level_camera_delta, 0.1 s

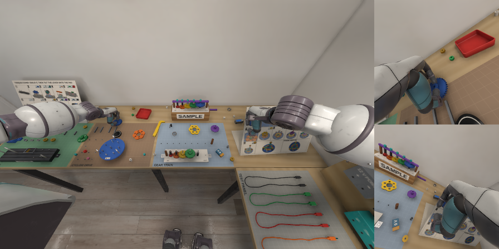R 302 482 381, 0 100 0, 15 0 99, 10, tips 24 37 133, 26 80 135, 9 54 93. L -527 702 618, -1 100 0, 1 0 -100, 7, tips 24 -37 133, 27 -74 135, 8 -54 82. Base. Head 9 50. Camera 710, 0 76 64, 100 0 0

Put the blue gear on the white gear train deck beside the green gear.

R500500500500500500501t500500500i499500500m500500500 L500481500500500500496t501498499i500503499m500500499 B500500500
